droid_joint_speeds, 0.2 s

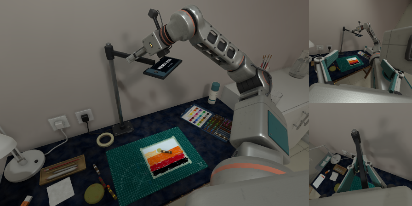R joints 17 102 37 105 -120 93 3, 577 -577 1236, 80 -12 -59, -17 -99 -2, 16. L joints 97 49 -16 132 -80 73 4, 327 97 1317, 11 -98 -18, -99 -13 10, 144. Torso joints 182. Camera 252 -23 1512, 30 -72 -62, -92 -38 0

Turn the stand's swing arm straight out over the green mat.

[-0.26, 0.51, -0.01, 0.21, -0.31, 0.10, 1.07, 1.00, 0.00, 0.00, 0.00, 0.00, 0.00, 0.00, 0.00, 0.00, 0.000]
